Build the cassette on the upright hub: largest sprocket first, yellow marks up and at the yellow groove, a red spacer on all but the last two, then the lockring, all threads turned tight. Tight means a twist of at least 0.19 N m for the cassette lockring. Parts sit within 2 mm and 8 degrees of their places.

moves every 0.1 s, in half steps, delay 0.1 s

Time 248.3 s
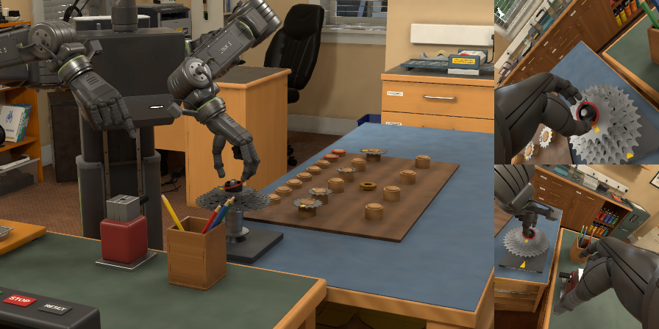C515 R440580605521596520569500428058t512491604i512587604m505537562r492534555l482532550e348555646 L493604613500600500409500541037t512485604i520436605m505436605r492466555l482467550e505537688

L501508502500500500500
L501508504
L501508504
hold
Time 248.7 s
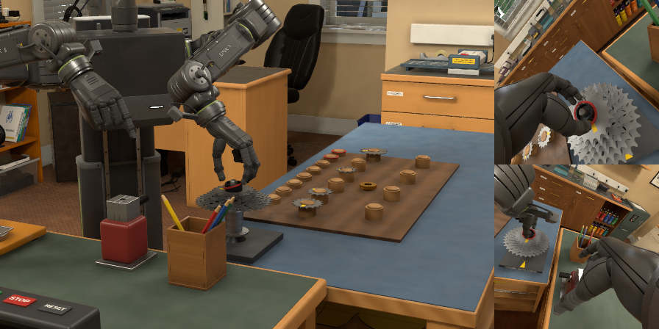C515 R440580605521596520569500428058t512491604i512587604m505537562r492534555l482532550e348555646 L493606613500600500409500540037t512485604i520436605m505436605r492466555l482467550e505537688

L501492502
L501474502
L501456502
L501446504e489470509
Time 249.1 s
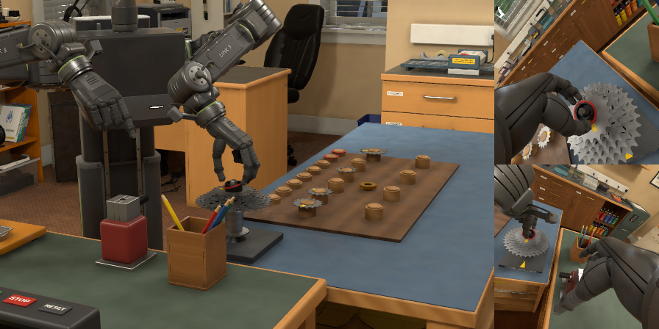C515 R440580605521596521569500428058t512491604i512587604m505537562r492534555l482532550e348555646 L493605613500600500409500541037t512485604i520436605m505436605r492466555l482467550e506536688

L501456504
hold
hold
hold
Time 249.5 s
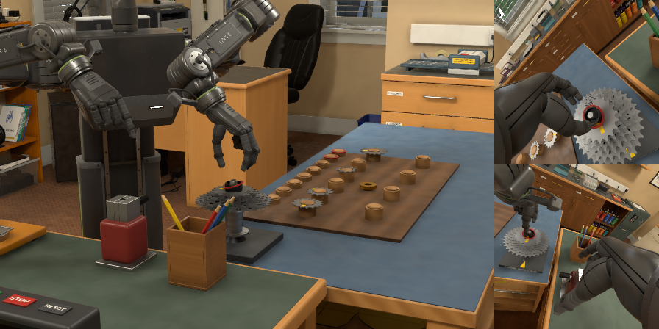C515 R439580605521596520569500428058t512491604i512587604m505537562r492534555l482532550e348555646 L493599613500600500409500541037t512485604i520436605m505436605r492466555l482467550e504533689

L501498502
hold
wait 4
L501498502500496500500
L501498502500494500500
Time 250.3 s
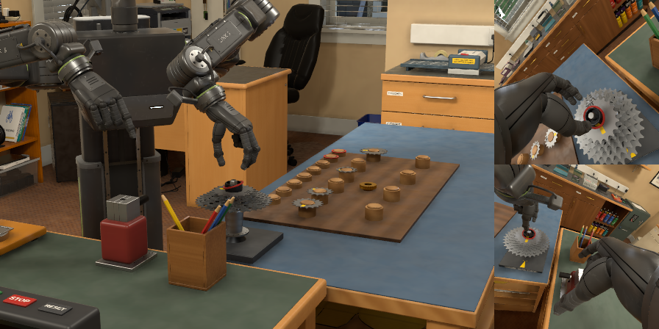C515 R440580605521596520569500428058t512491604i512587604m505537562r492534555l482532550e348555646 L493598613500600500409500540037t512485604i520436605m505436605r492466555l482467550e504533689

L499500502500490500500
L499504502500490500500
L499508504500490500500
L501512504500492500500
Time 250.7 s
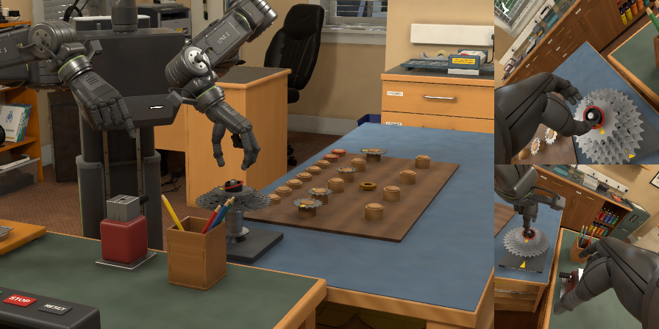C515 R439580605521596520569500428058t512491604i512587604m505537562r492534555l482532550e348555646 L493599613500600500407500536037t512485604i520436605m505436605r492466555l482467550e503533689

L501514504
L501514502500496500500
L501514502
L501512502
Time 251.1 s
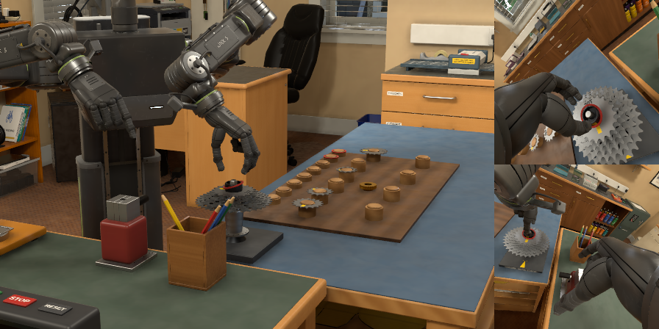C515 R440580605521596520569500428058t512491604i512587604m505537562r492534555l482532550e348555646 L493601613500600500406500533037t512485604i520436605m505436605r492466555l482467550e503535688

L501510502
L501508504
L501508504
L501508504
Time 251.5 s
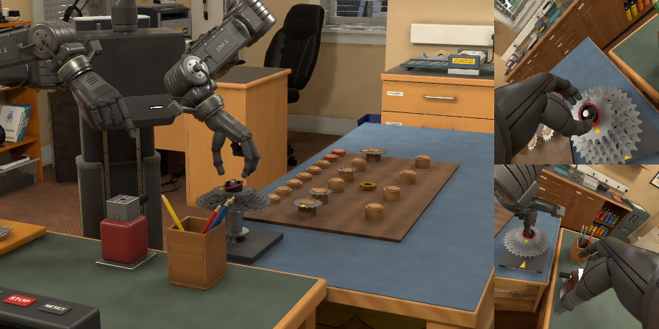C515 R440580605521596521569500428058t512491604i512587604m505537562r492534555l482532550e348555646 L493603613500600500405500533037t512485604i520436605m505436605r492466555l482467550e502536687

hold
L501502502
hold
hold
hold
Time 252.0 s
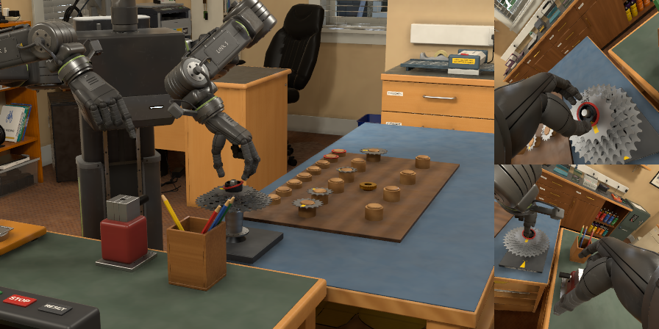C515 R440580605521596521569500428058t512491604i512587604m505537562r492534555l482532550e348555646 L493604613500600500405500533037t512485604i520436605m505436605r492466555l482467550e503536687

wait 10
L501504504
L501508504498500501500
L501512504
L501512502
L501512502500500500500
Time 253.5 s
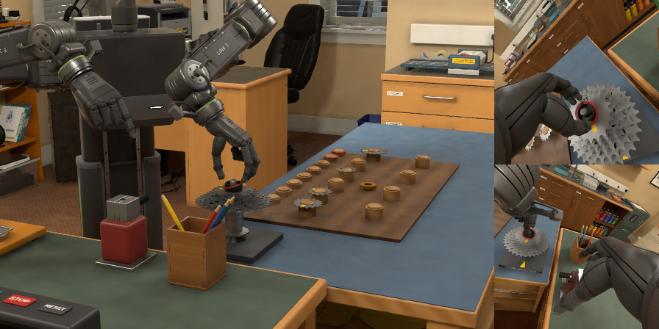C515 R439580605521596521569500428058t512491604i512587604m505537562r492534555l482532550e348555646 L493605613500600500405500532037t512485604i520436605m505436605r492466555l482467550e503537687

L501510502
L503506503500498500500
L506502502500496500500
L505500504500500500500
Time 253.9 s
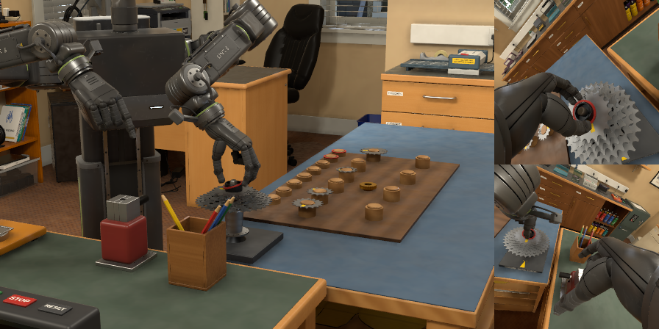C515 R439580605521596521569500428058t512491604i512587604m505537562r492534555l482532550e348555646 L493607613500600500405500532037t512485604i520436605m505436605r492466555l482467550e503538686

L503500505500506500500
L500500506500502500500
L496498505500496500500
L498498501500500500500e491500495
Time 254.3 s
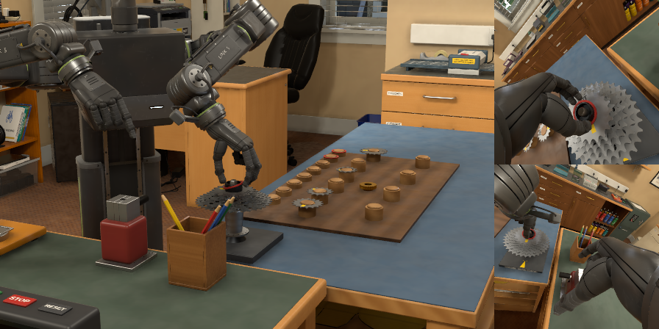C515 R440580605521596520569500428058t512491604i512587604m505537562r492534555l482532550e348555646 L494607613500600500406500533037t512485604i520436605m505436605r492466555l482467550e504538687

L498496499500506500500
L500484500
L501470502
L501456504498498499500
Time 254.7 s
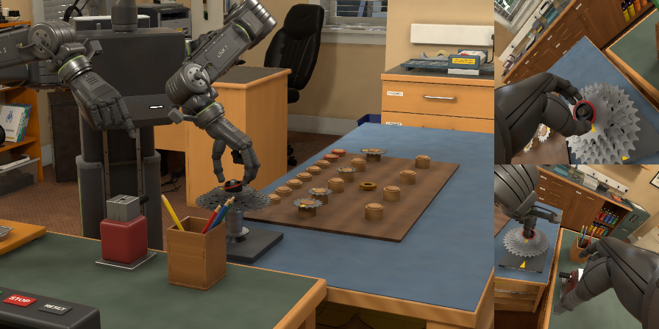C515 R439580605521596521569500428058t512491604i512587604m505537562r492534555l482532550e348555646 L493605613500600500406500535037t512485604i520436605m505436605r492466555l482467550e503537687

L500448506e490474508
L501458504500496500500e486478506
hold
hold
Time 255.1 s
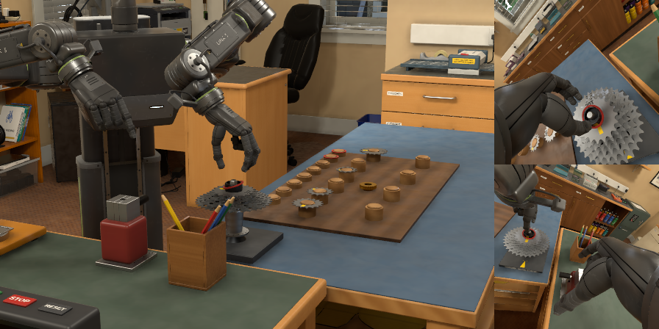C515 R439580605521596521569500428058t512491604i512587604m505537562r492534555l482532550e348555646 L493599613500600500406500533037t512485604i520436605m505436605r492466555l482467550e502533688

hold
L501498504
hold
hold
hold
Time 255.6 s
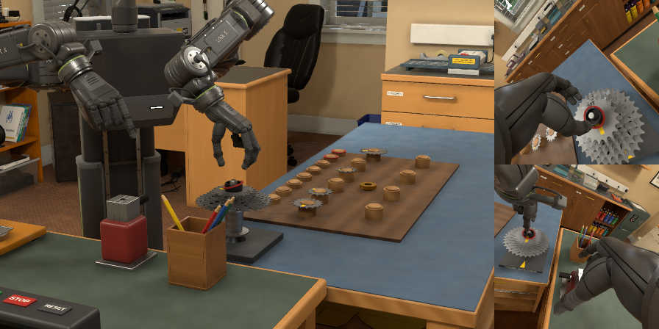C515 R440580605521596521569500428058t512491604i512587604m505537562r492534555l482532550e348555646 L493598613500600500406500533037t512485604i520436605m505436605r492466555l482467550e501532688

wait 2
L499500502502514501500t500504500i500497500m500497500
L499502502502528499500t500508500i500493500m500493500
L499504502505538497500i500493500
L499504502505542495500
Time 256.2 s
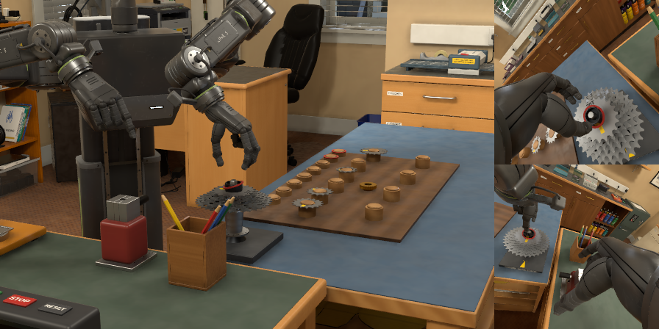C515 R439580605521596521569500428058t512491604i512587604m505537562r492534555l482532550e348555646 L493598613500600501408500538042t512488605i520433606m505433605r492466555l482467550e502532689

L499504502507544496500m500498500
L499504502505544495500
L497504503505544495500
L497504503505544495500
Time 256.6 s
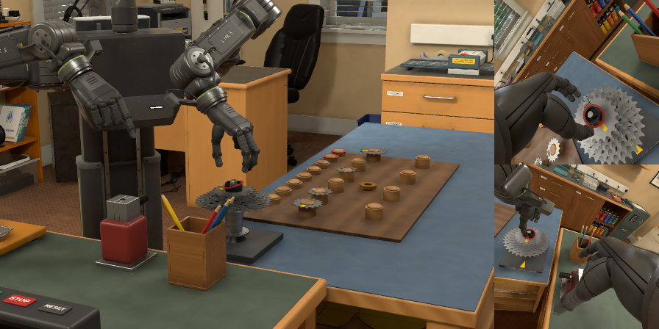C515 R440580605521596521569500428058t512491604i512587604m505537562r492534555l482532550e348555646 L493599613503600504419501559052t512493604i520429605m505428605r492466555l482467550e506532691

L497504503505544495500e532512511
L497504503505544495500
L499504502505544495500
L499504502504544495500
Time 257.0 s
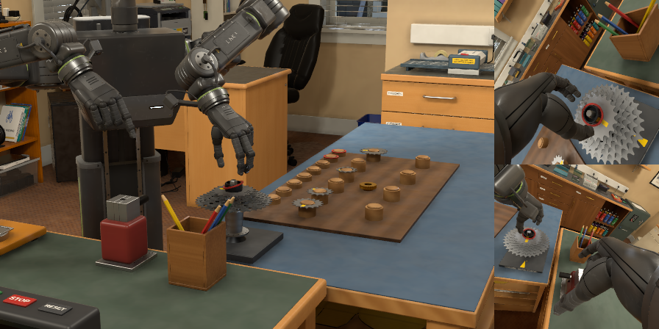C515 R439580605521596520569500428058t512491604i512587604m505537562r492534555l482532550e348555646 L493600613508600506436501576052t512493604i520429605m505428605r492466555l482467550e510533693

L498504501504544495500
L497504503502544494500
L497504503502544494500
L499506504502544492500
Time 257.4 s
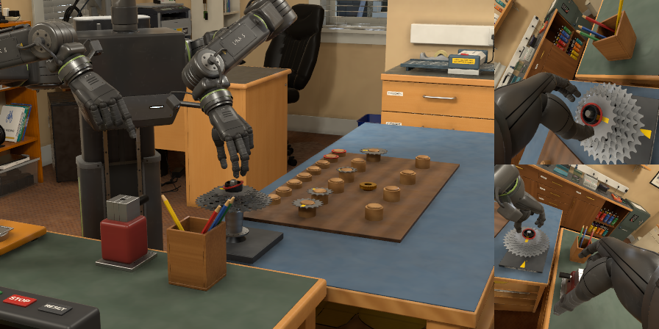C515 R440580605521596521569500428058t512491604i512587604m505537562r492534555l482532550e348555646 L492601613513599505459500591052t512493604i520429605m505428605r492466555l482467550e516534695

L499506504502544492500
L499506504502544492500e518506511
L499508504502546494500
L499510504500544494500
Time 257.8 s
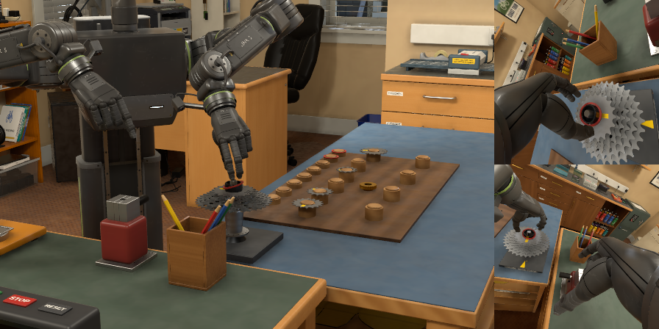C515 R440580605521596521569500428058t512491604i512587604m505537562r492534555l482532550e348555646 L492602613517598503479500598052t512493604i520429605m505428605r492466555l482467550e518535696

L501514504500542494500
L501520504500540494500
L503526503499528496500
L505528504
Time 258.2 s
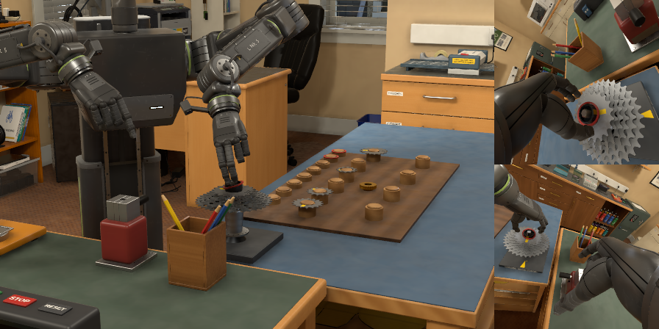C515 R440580605521596520569500428058t512491604i512587604m505537562r492534555l482532550e348555646 L492604613522598499503500600052t512493604i520429605m505428605r492466555l482467550e522536698

L505522504
L503512503500502500500
hold
hold
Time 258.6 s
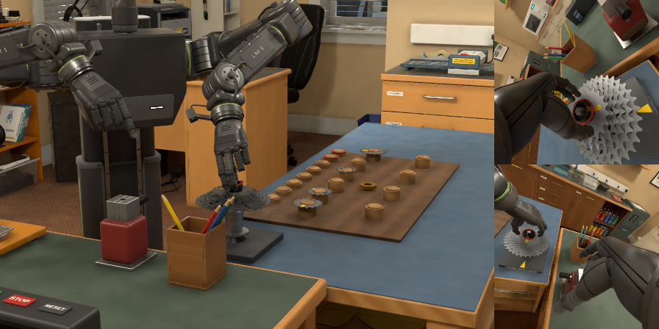C515 R440580605521596521569500428058t512491604i512587604m505537562r492534555l482532550e348555646 L493608613522597497510501600052t512493604i520429605m505428605r492466555l482467550e523539698

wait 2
Lt500498500i500501500m500502500
Lt500495500i500505500m500505500
Lt500495500
Lt500495500i500505500m500505500
Lt500496500i500505500m500505500
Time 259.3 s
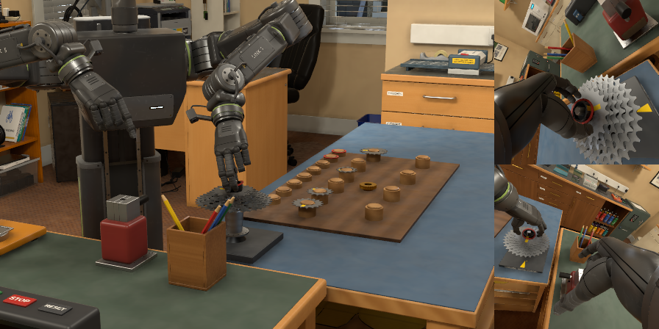C515 R440580605521596520569500428058t512491604i512587604m505537562r492534555l482532550e348555646 L493608613522597497510500600045t512489605i520432605m505432605r492466555l482467550e523539698

Lt500496500i500505500m500505500
Lt500499500i500501500m500501500
Lt500499500r500500499l501500499
hold
Lt500497500i500502500m500502500r500500498
Ll500500499
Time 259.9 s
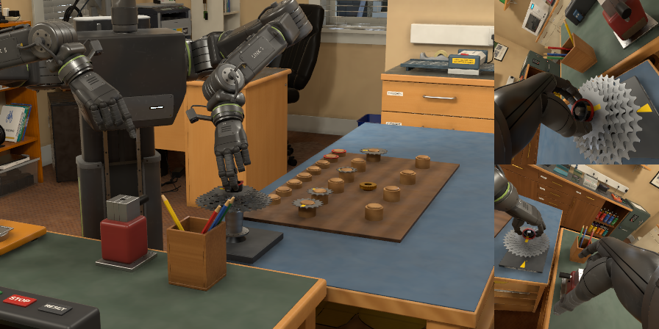C515 R440580605521596520569500428058t512491604i512587604m505537562r492534555l482532550e348555646 L493608613522597497510500600037t512486605i520436606m505436606r492466554l482467549e523539698

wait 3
L499488502
L498478501501500504500e499490504
L499472502502500515500e508494508
L503472503503502526500r500500502l500500502
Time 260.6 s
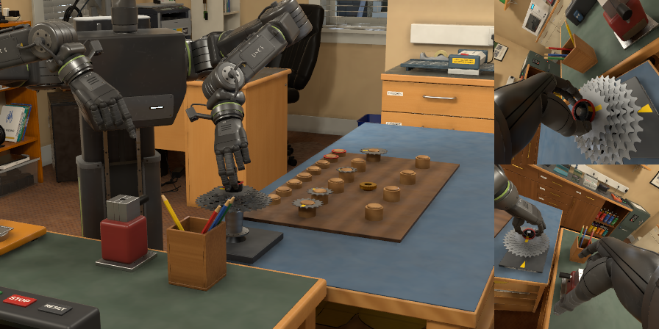C515 R440580605521596521569500428058t512491604i512587604m505537562r492534555l482532550e348555646 L493607613522598498510500600035t512485605i520437606m505437605r492466553l482467548e523538698

L506476502503502534500
L508482502503500534500
L508488502501500525500
hold
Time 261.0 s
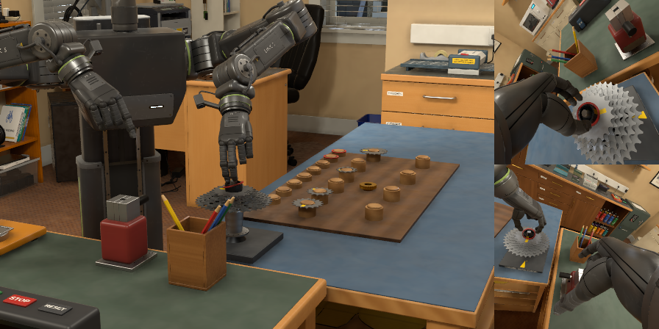C515 R440580605521596520569500428058t512491604i512587604m505537562r492534555l482532550e348555646 L493603613507600500510500599034t512484605i520437606m505438605r492466555l482467550e527539701

hold
L499498502
L499498502499500502500
hold
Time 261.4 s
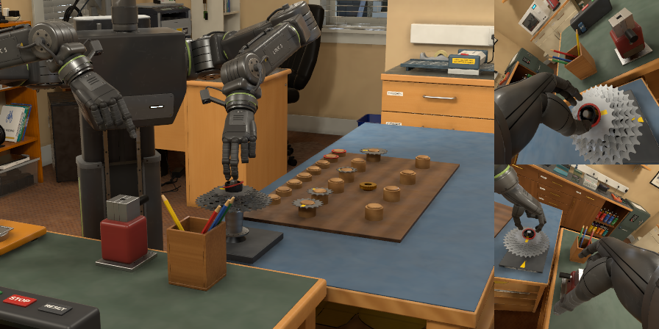C515 R440580605521596520569500428058t512491604i512587604m505537562r492534555l482532550e348555646 L493603613501600500510500599034t513484605i520437606m505438605r492466555l482467550e529541702

hold
hold
hold
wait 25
L485502500496488501500
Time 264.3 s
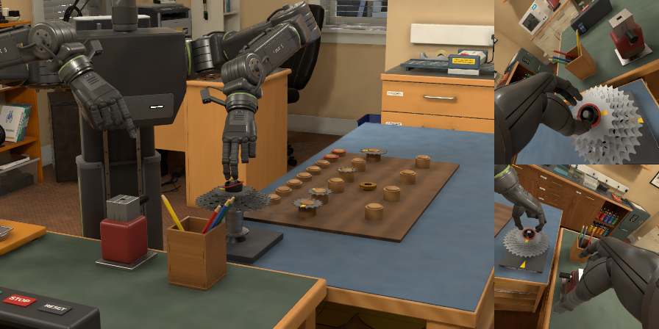C515 R440580605521596520569500428058t512491604i512587604m505537562r492534555l482532550e348555646 L493603613500600500510500599034t513484605i520437606m505438605r492466555l482467550e529541702

L471506498492478500500
L466516497487474501500
L468526497487478501500
L480532499492486500500e481504480
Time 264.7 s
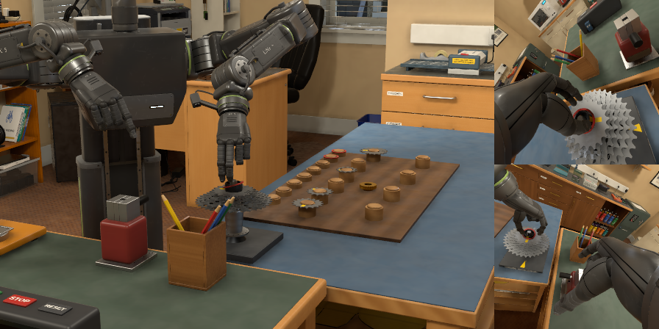C515 R440580605521596520569500428058t512491604i512587604m505537562r492534555l482532550e348555646 L489605612500600495498505600034t513484605i520437606m505438605r492466555l482467550e526540700

L490532499
L498524499
L502512501500498500500
L504504499
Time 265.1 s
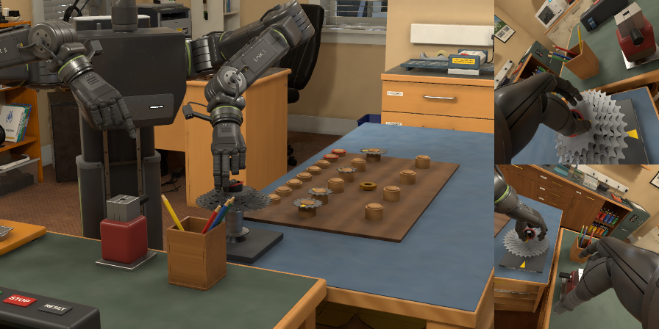C515 R440580605521596521569500428058t512491604i512587604m505537562r492534555l482532550e348555646 L488609611500600493495507600034t513484605i520437606m505438605r492466555l482467550e525540699

hold
L504496501
L502494501t500499500
L502490501
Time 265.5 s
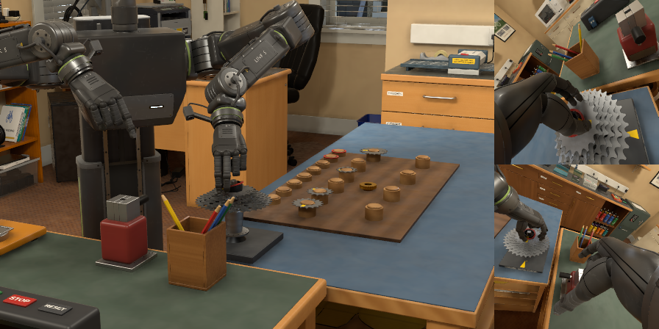C515 R440580605521596520569500428058t512491604i512587604m505537562r492534555l482532550e348555646 L488609611500600493495507600034t513484605i520437606m505438605r492466555l482467550e524541698

L501488502
hold
hold
hold
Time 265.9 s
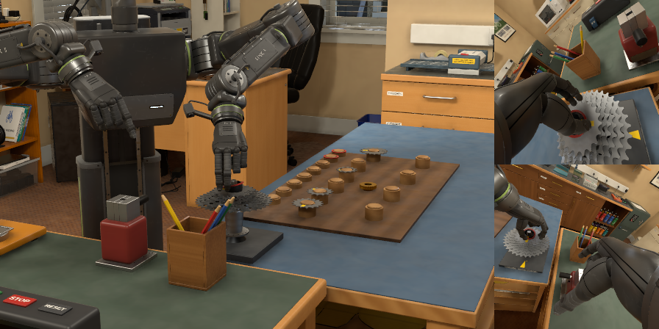C515 R440580605521596520569500428058t512491604i512587604m505537562r492534555l482532550e348555646 L488608611500600493495507600033t513483605i520437606m505438605r492466555l482467550e525540699

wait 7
L497486503t500502500i500499500m500498500
L498474506500498500500
L506470508504488501500
L518474511508476502500
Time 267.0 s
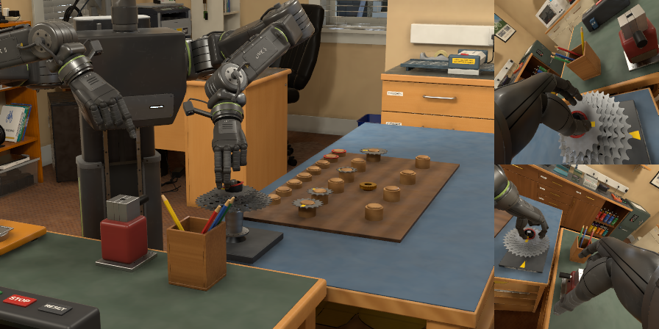C515 R440580605521596521569500428058t512491604i512587604m505537562r492534555l482532550e348555646 L488605611500600493494507600036t513485605i520437606m505436605r492466555l482467550e525539699

L528484512510466503500
L532492513510464501500e488488497
L525498509508474500500e489492495
hold
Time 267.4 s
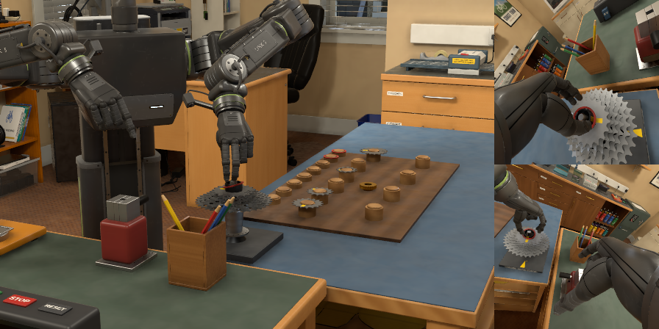C515 R440580605521596521569500428058t512491604i512587604m505537562r492534555l482532550e348555646 L492603613500600498477502597036t513485605i520437606m505436605r492466555l482467550e524537700

L505498504502494501500
hold
hold
hold
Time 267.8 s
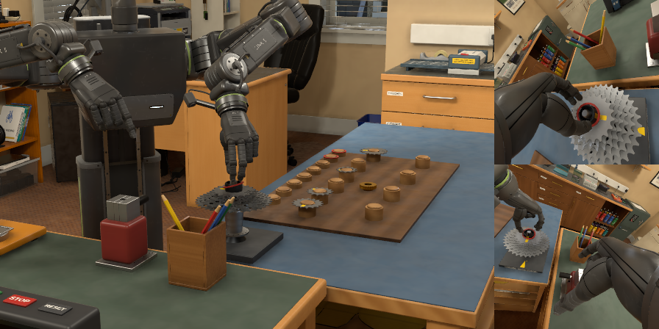C515 R440580605521596520569500428058t512491604i512587604m505537562r492534555l482532550e348555646 L493603613500600500473500596036t513485605i520437606m505436605r492466555l482467550e523536699

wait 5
L499496504494488498500t500498500i500501500m500502500
L498496506487476494500
L496496507483468493500t500499500
L496496507481464493500
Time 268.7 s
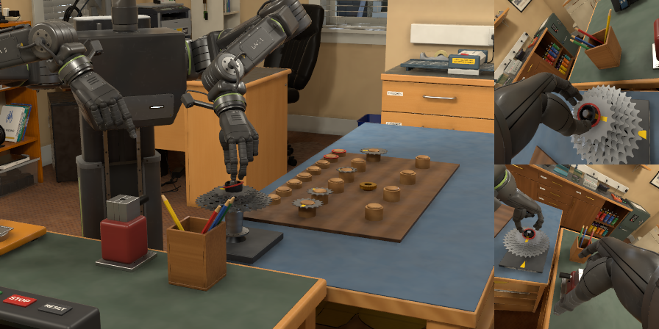C515 R440580605521596521569500428058t512491604i512587604m505537562r492534555l482532550e348555646 L493603613501600496466504594034t513484605i520437606m505437605r492466555l482467550e523535699

L494496507480462490500
L494496507480462488500
L494496507480462488500e461490477
L494496507483462487500e457492476
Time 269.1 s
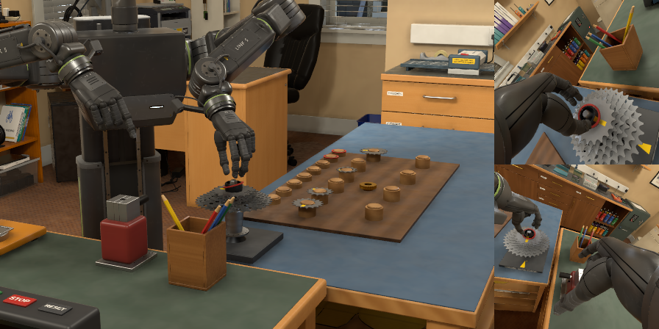C515 R440580605521596520569500428058t512491604i512587604m505537562r492534555l482532550e348555646 L493603614508599487448515584034t513484605i520437606m505438605r492466555l482467550e519534697

L494498507483462487500e454496473
L494498507483462485500e452500470
L494500507485462486500e449506467
L494504507486464484500
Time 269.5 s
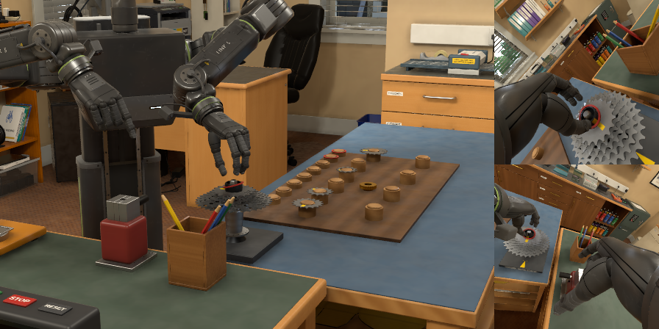C515 R440580605521596520569500428058t512491604i512587604m505537562r492534555l482532550e348555646 L492602614518596481434527570034t513484605i520437606m505438605r492466555l482467550e512532694

L496512505489472487500
L497518503492482492500
L499516504
hold
